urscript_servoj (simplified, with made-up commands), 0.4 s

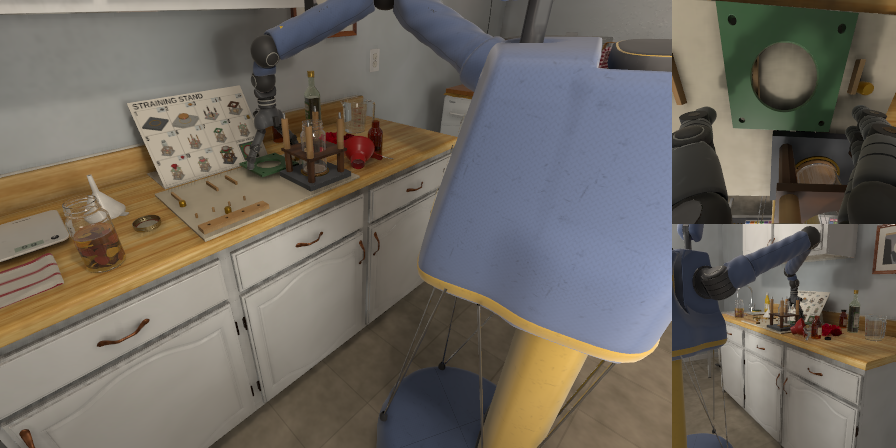R joints 121 21 -127 95 -64 27 -95, 818 -115 977, -1 -2 -100, -26 -97 2, 152, tips 0 -100 172, 15 98 174, -15 98 174. Torso joints 622. Base. Camera -36 776 1426, 48 -71 -52, -84 -54 -2
servoj([2.1176, 0.3674, -2.2197, 1.6596, -1.1213, 0.4689, -1.6525])
rq_move(0)
set_thumb([0.000, -0.100, 0.172])
set_index([0.015, 0.098, 0.174])
set_middle([-0.015, 0.098, 0.174])
set_torso([0.622])
set_base([0.000, 0.000, 0.0000])

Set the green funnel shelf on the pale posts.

servoj([2.1072, 0.3708, -2.2195, 1.6611, -1.1081, 0.4463, -1.6480])
set_base([0.000, 0.000, 0.0002])
